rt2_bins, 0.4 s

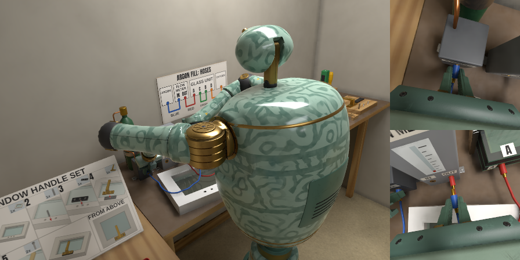R 514 31 106, 50 0 -87, 1 -100 0, 14. L 575 214 53, 47 1 -88, 1 -100 0, 14. Base. Camera -460 595 749, 76 -49 -43, -58 -81 -9

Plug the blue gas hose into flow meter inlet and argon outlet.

0 128 128 128 128 128 128 255 119 128 128 128 128 128 254 128 128 128
